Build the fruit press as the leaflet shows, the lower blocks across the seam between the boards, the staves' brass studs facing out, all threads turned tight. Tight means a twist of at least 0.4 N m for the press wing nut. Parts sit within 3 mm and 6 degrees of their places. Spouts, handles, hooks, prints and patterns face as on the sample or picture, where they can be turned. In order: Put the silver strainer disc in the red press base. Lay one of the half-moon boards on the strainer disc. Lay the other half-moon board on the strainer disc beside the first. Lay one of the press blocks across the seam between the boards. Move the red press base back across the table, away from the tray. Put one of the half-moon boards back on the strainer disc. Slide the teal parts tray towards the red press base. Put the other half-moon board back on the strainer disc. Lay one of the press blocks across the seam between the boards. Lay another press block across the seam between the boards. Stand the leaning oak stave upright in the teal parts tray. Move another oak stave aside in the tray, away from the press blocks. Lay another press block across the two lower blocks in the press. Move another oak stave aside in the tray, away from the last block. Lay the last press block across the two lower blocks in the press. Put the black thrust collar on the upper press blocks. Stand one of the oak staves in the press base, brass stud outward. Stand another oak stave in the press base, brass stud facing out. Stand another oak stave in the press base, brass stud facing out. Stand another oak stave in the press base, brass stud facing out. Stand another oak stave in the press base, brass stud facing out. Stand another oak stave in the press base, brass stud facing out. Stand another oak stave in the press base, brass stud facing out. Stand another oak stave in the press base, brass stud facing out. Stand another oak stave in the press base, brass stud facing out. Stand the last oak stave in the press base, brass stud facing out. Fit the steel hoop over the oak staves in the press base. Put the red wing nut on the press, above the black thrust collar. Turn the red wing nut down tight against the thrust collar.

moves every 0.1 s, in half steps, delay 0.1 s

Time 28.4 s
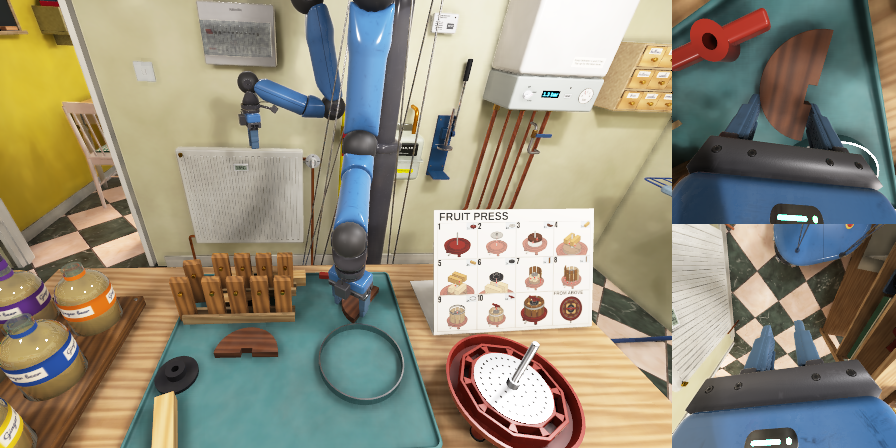C533 R423606553500600500542500409030e499567567 L518654392509599514584500446064e520571459

L517444483500512500500
L534434466501520499500
L555432445501530499500
L572436430500538500500
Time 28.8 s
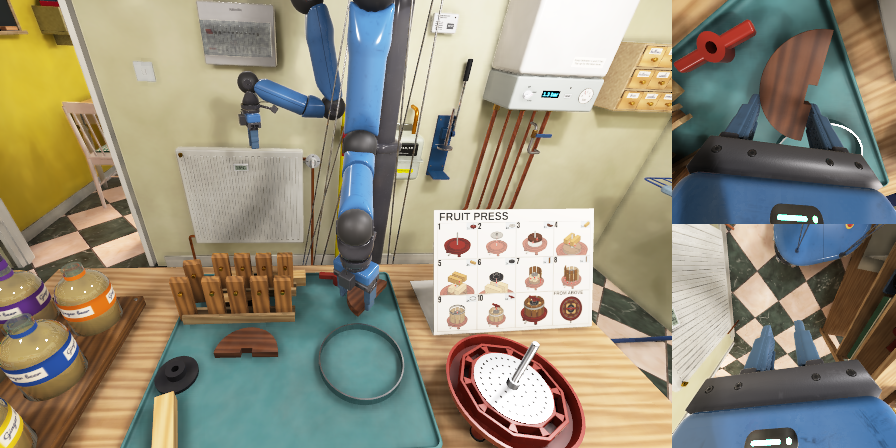C533 R423606553500600500542500409030e499567567 L522642388511599513579500438064e520570459

L586444428500544500500
L596454429500548500500
L604468435500550497500
L609482439500550497500
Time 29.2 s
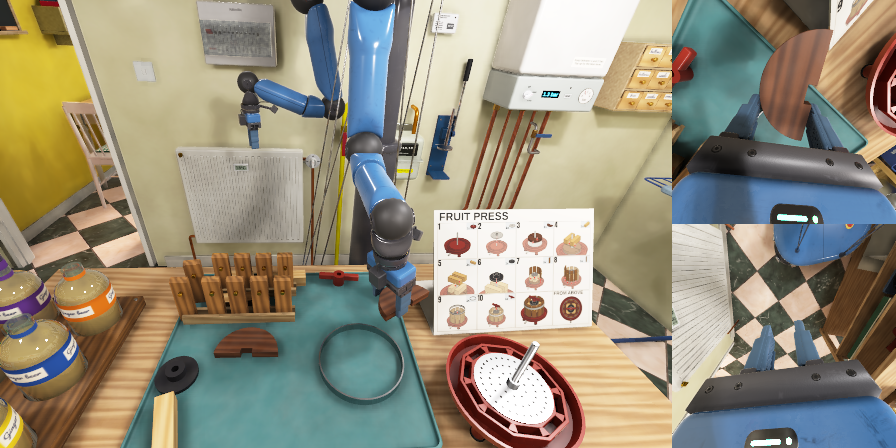C533 R423606553500600500542500409030e499567567 L540630373513599509555501416064e523569447

L610494440499550499500
L610504440499550499500
L606514436499546499500
L596520432499540499500
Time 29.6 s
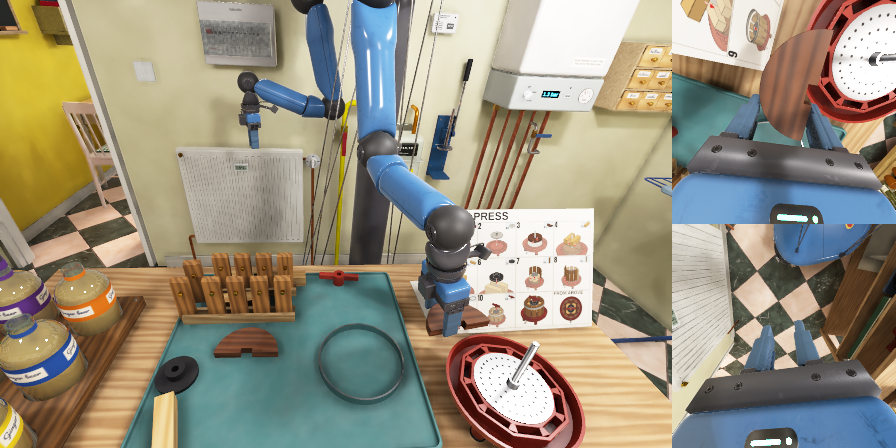C533 R423606553500600500542500409030e499567567 L564628360516599503520500402064e530565434

L578524439499532499500
L556526449499524499500
L534524466499514499500
L515518482499508499500
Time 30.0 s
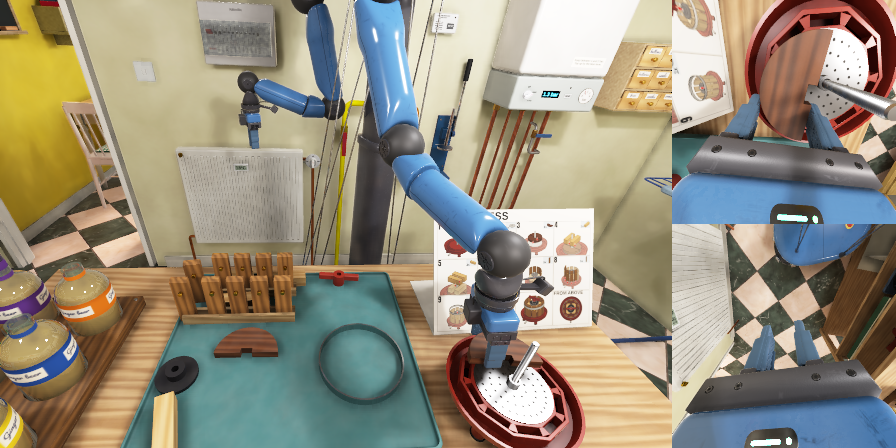C533 R423606553500600500542500409030e499567567 L582634347517599499495500400064e541555418

L506512494
L501504499
hold
hold
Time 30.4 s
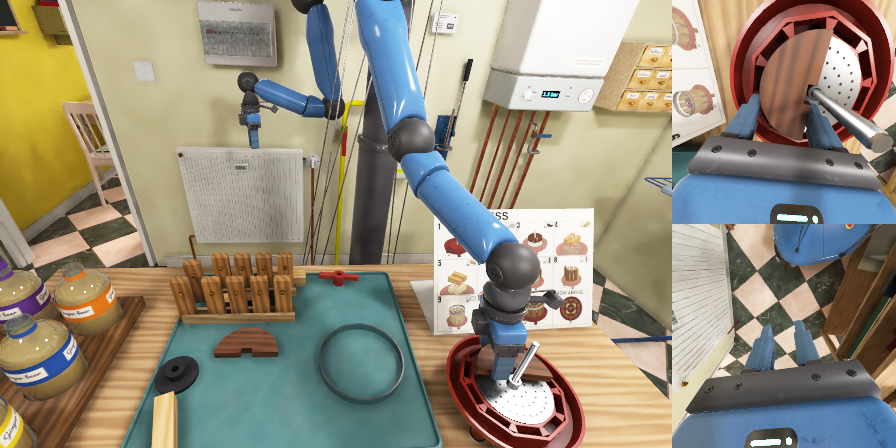C533 R423606553500600500542500409030e499567567 L585637345517598498491500400064e543552414

hold
L500506497
L500512494
L501512496
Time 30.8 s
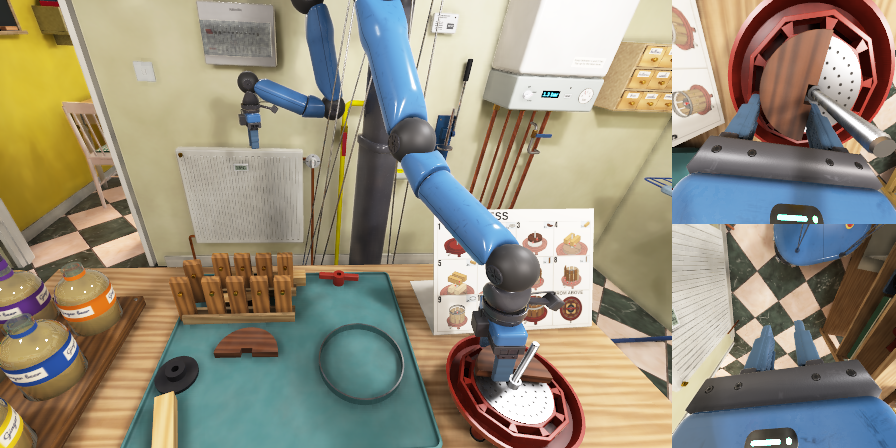C533 R423606553500600500542500409030e499567567 L585638344517598498491500400064e543552414

L500510500500502503510
L500504500500500503507
L500500500500500500500
hold
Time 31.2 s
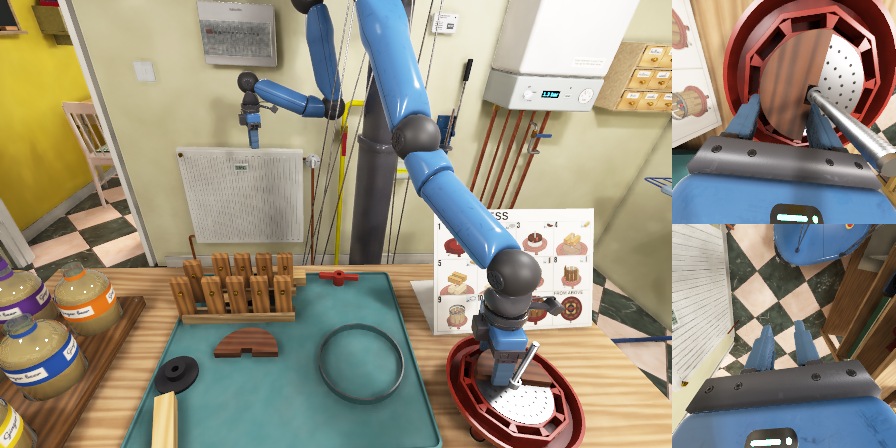C533 R423606553500600500542500409030e499567567 L585639344516599498491500400066e545549412

hold
hold
L500486500
L500472500500498500510
L494468500500494500500
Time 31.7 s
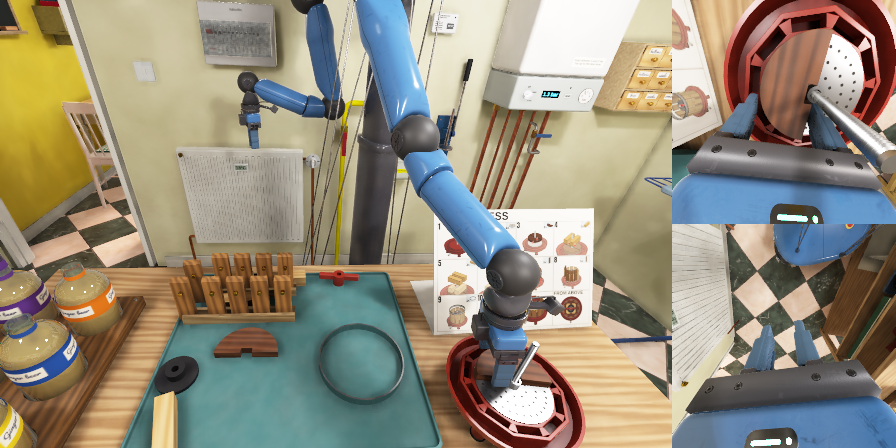C533 R423606553500600500542500409030e499567567 L585638344517599498491500400071e544550412

L486470503500490500500
L469464503500478500500
L453458502500466497500
L434450504500450497500
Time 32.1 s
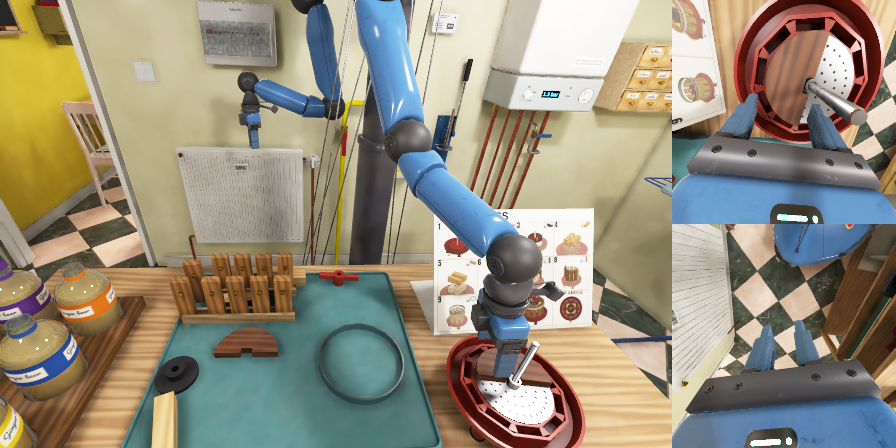C533 R423606553500600500542500409030e499567567 L581631344517599499500499400071e541554416

L419444507501434499500
L411446510501426499500
L408458513503424497500
L408472516504422499500
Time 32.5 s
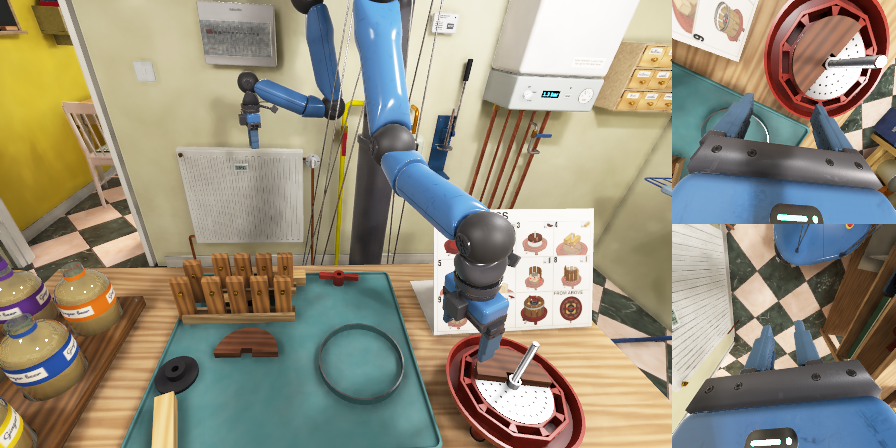C533 R423606553500600500542500409030e499567567 L565619345517598507545499411081e533557418

L408480516503422500500
L408488513503422500500
L410492512504422499500
L411490510503422500500
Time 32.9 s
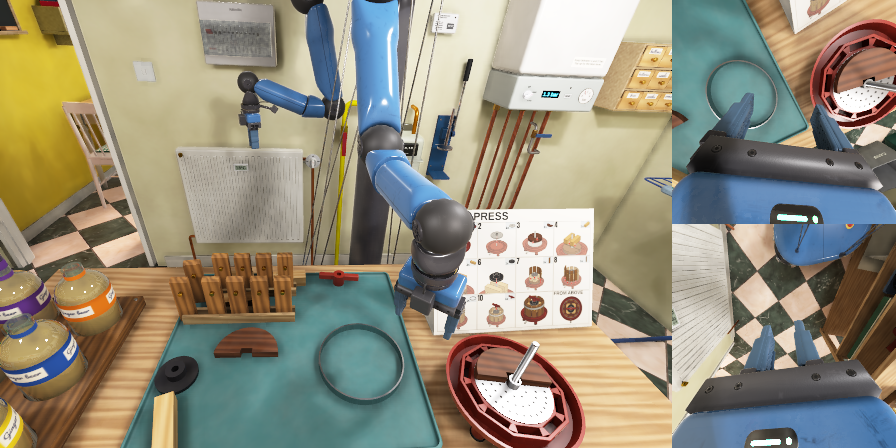C533 R423606553500600500542500409030e499567567 L544615348511598518587499451081e527557417

L412488509503422500500
L411486510504420501500
L412484512503420503500
L412484514503422503500
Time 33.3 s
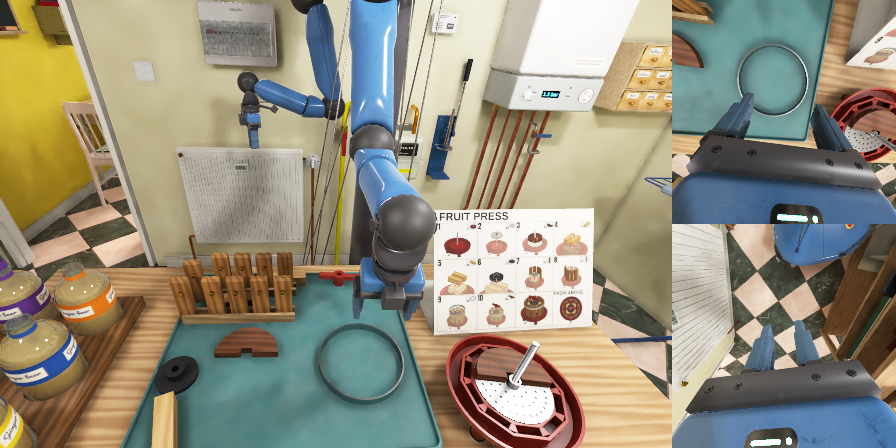C533 R423606553500600500542500409030e499567567 L525612350499597523600499508081e522557416

L412484517503422503500
L410484520503420503500
L407482520503420503500
L407482520503422503500
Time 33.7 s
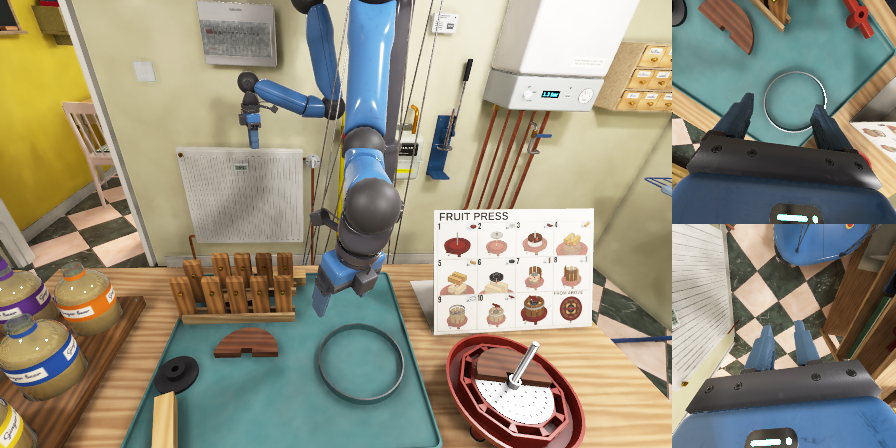C533 R423606553500600500542500409030e499567567 L505608354484597520578500563081e518560422

L405484522503424503500
L401484523501426504500
L401482523501430504500
L414484522501442504500
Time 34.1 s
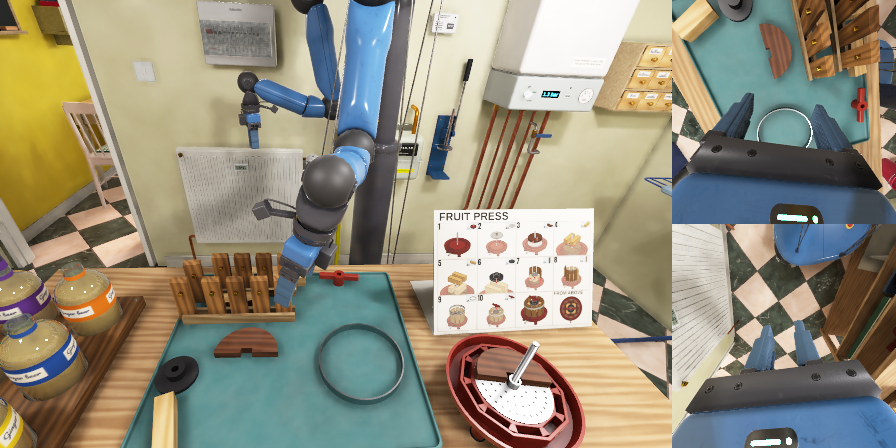C533 R423606553500600500542500409030e499567567 L484605358474596508531500595081e514564430

L432490517500458503500
L455498511499472501500
L473502507501484501500
L489502503501492501500
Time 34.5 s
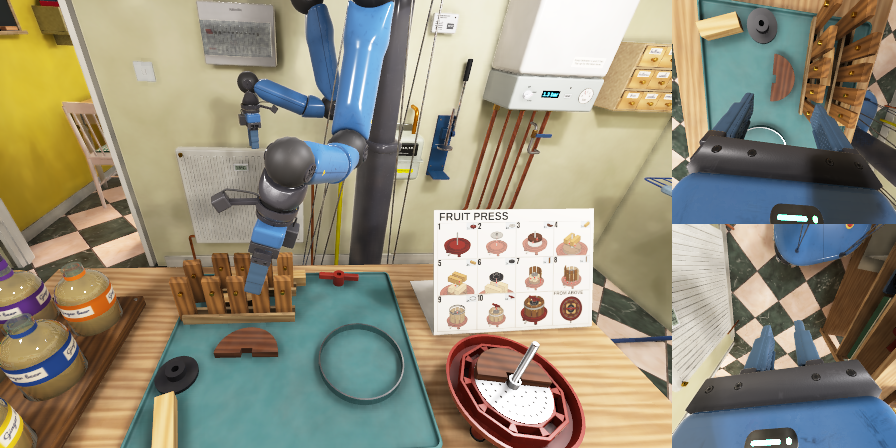C533 R423606553500600500542500409030e499567567 L468603362471596499497501600081e511565436

hold
hold
hold
R500502500 L500502500
R500510500e500510500 L500510500e500510500
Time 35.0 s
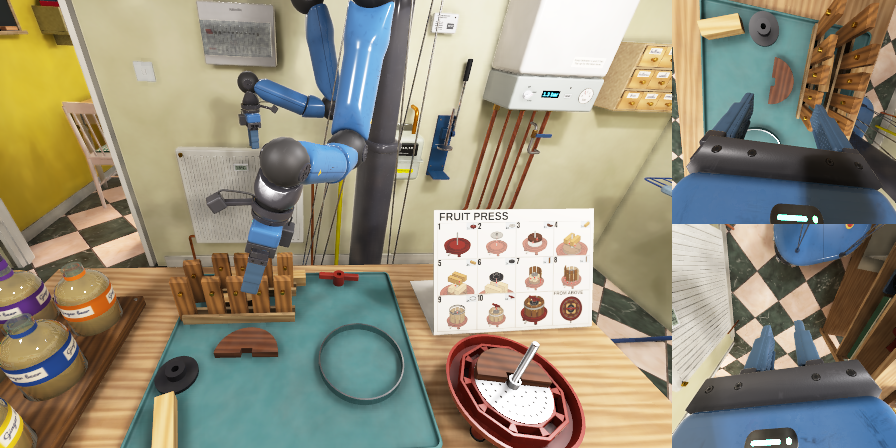C533 R423606553500600500542500409030e499567567 L467603362471596498494500600081e510566436

R500522500e500524500 L500522500e500524500
R500534500e500536500 L500534500e500536500
R500542500e500540500 L500542500e500540500
R500550500e503540500 L500550500e501542501
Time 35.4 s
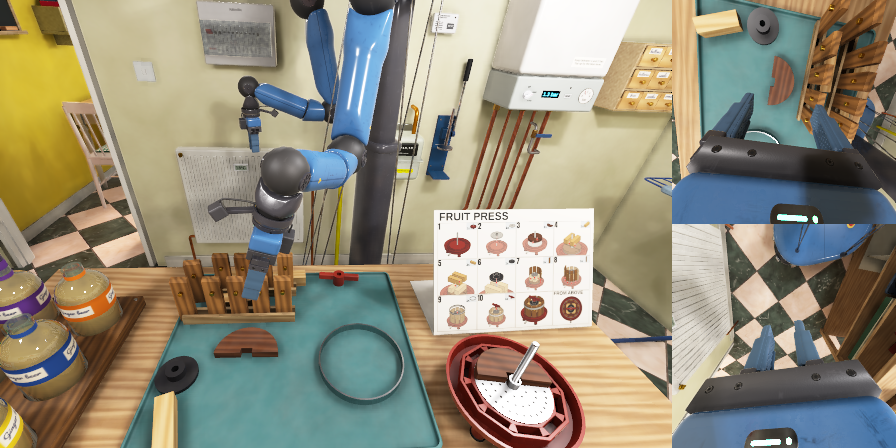C533 R423611553500600500542500409030e499572567 L467608362471596498494500600081e510570436

R500548500e503540500 L500546500e501542501
R500544500e503540500 L500542500e500542500
R500540500e500540500 L500540500e500540500
R500536500e500540500 L500538500e500540500
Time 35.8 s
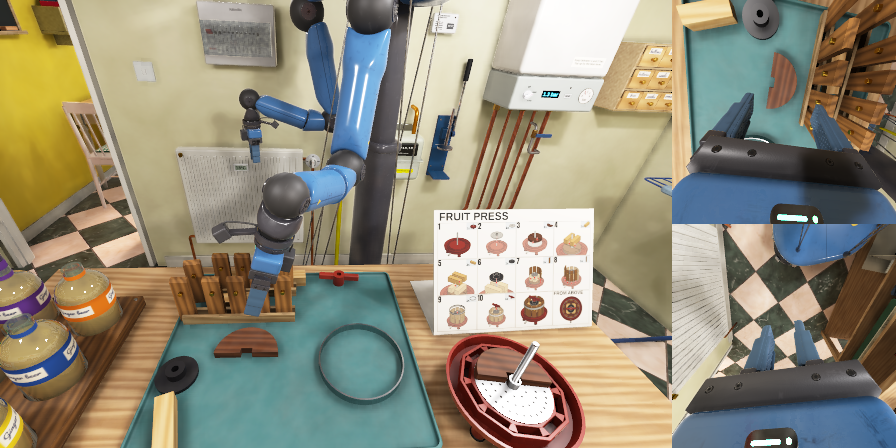C533 R423622553500600500542500409030e500581567 L467618362471596498494500600081e510579437

R500538500e500540500 L500538500e500540500
R500540500e500540500 L500540500e500540500
R500538500e500540500 L500538500e500540500
R500536500e500540500 L501536501e500540500
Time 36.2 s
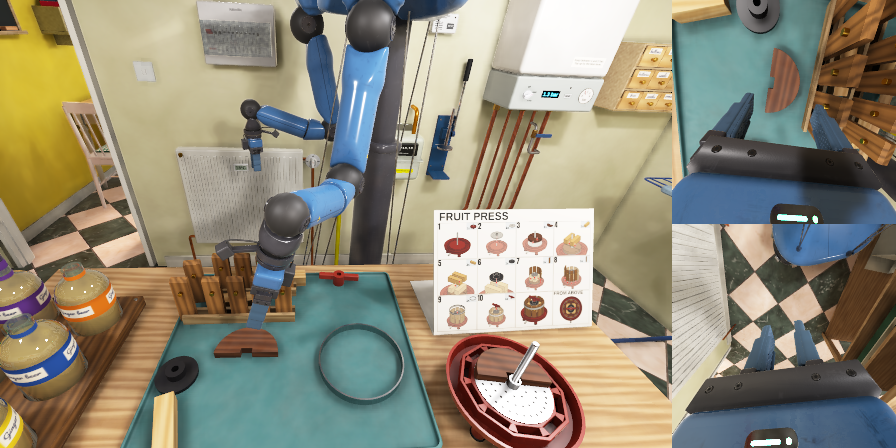C533 R423630553500600500542500409030e500590567 L466627362471596498494500600081e510588437

R500538500e500540500 L500538500e500540500
R501540501e500540500 L500540500e500540500
R501540501e500540500 L500540500e500540500
R500538500e500540500 L500538500e500540500
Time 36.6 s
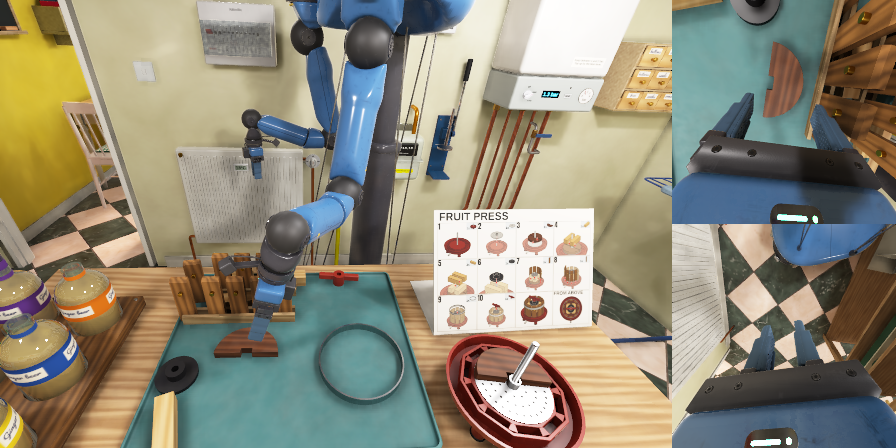C533 R423639553500600500542500409030e500598567 L467636362471596498494500600081e510597436

R500538500e499540499 L500538500e500540500
R500536500e499540499 L500536500e500540500
R500530500e497542500 L500528500e499540499
R500518500e496530499 L500518500e499530499
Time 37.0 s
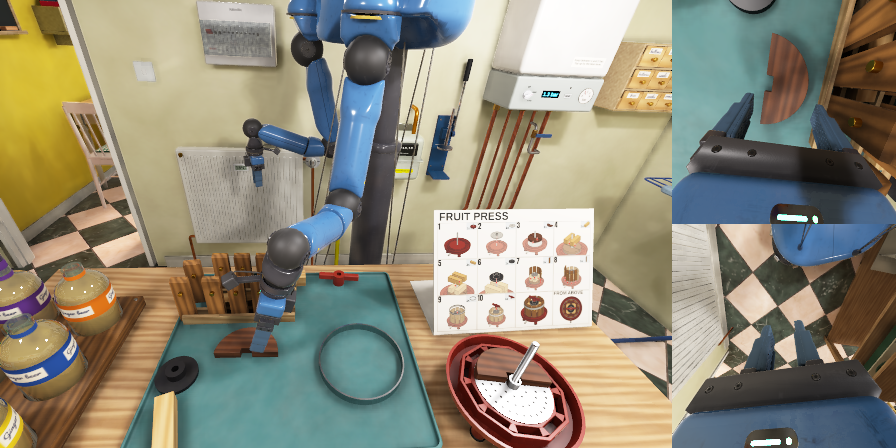C533 R423648553500600500542500409030e500607567 L467645362471596498494500600081e510606436

hold
hold
hold
hold
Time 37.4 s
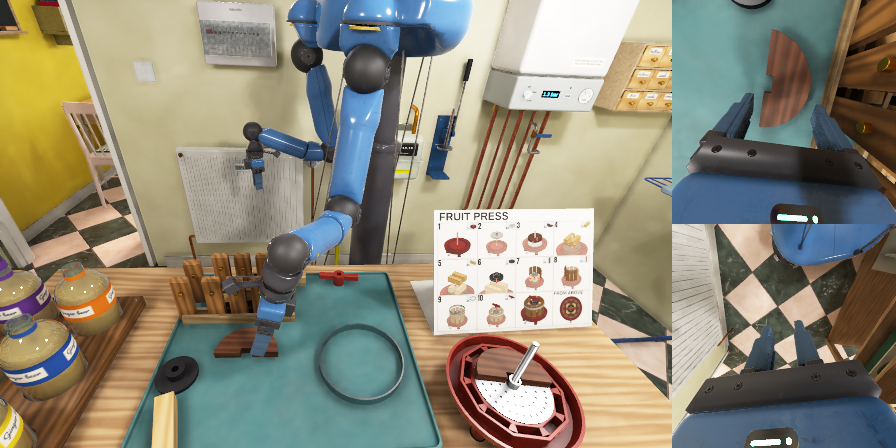C533 R423650553500600500542500409030e499611567 L466647362471596498494500600081e510609436

L500516500
L500530500
L500530500
L500520500
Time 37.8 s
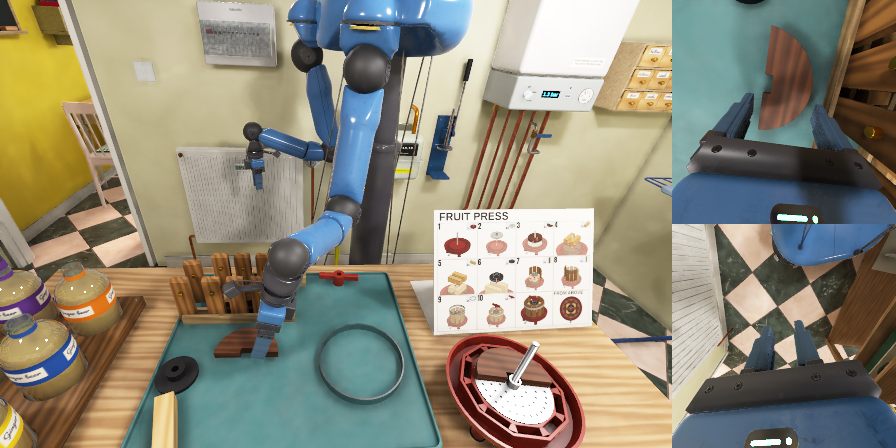C533 R423650553500600500542500409030e500611567 L466650362471596498494500600081e510610437

L501510501
hold
hold
L500500500500500500460
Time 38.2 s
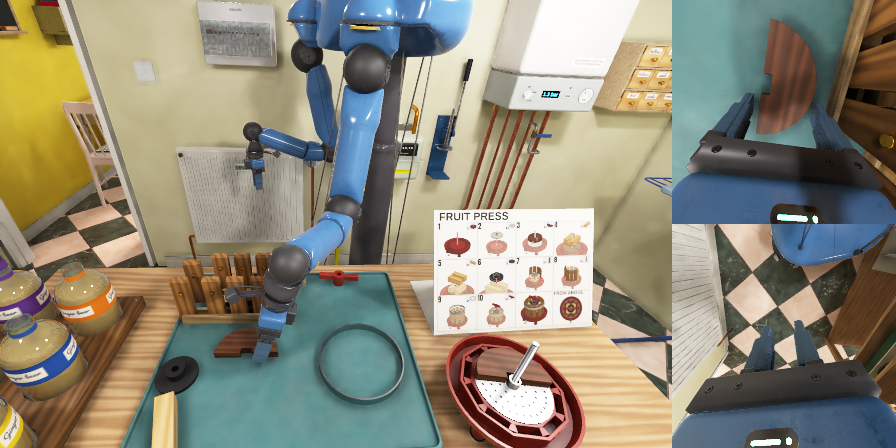C533 R423650553500600500542500409030e500611567 L467653362471596498494500600081e511610437

L500500500500500500460
L500500500500500500460
L500500500500500500460
L500500500500500500490
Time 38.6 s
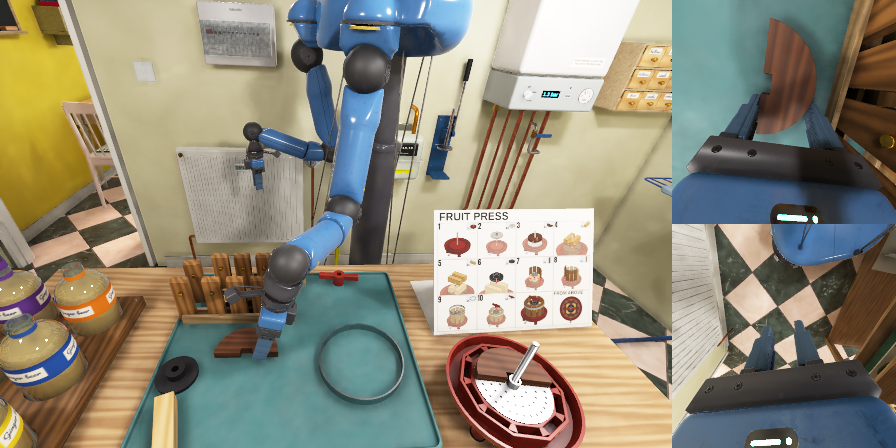C533 R423650553500600500542500409030e500611567 L467653362471596498494500600063e511610437

L500500500500500500490
L500500500500500500490
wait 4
L500482500500504500500
L501466499500508500500
L508456486500518500500
L518456470500528500500
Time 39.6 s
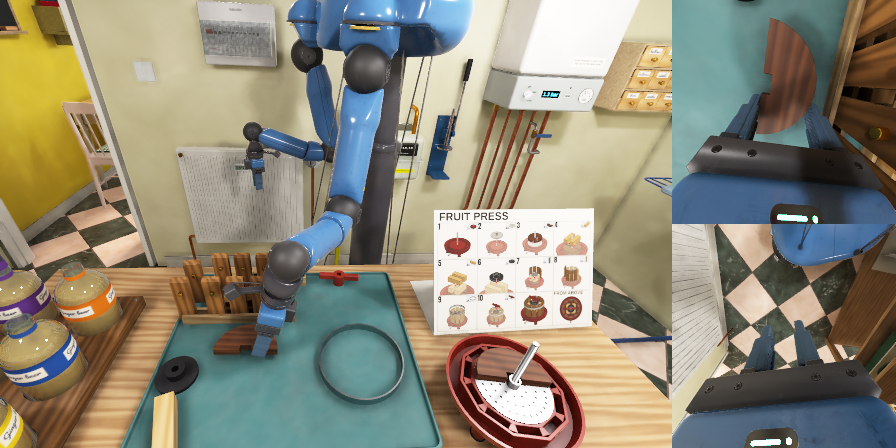C533 R423650553500600500542500409030e500611567 L467649362471596499497500600063e510609436

R500500500 L535468450500542500500
L551482432500554500500
L568488421500566500500
L580490419500576500500
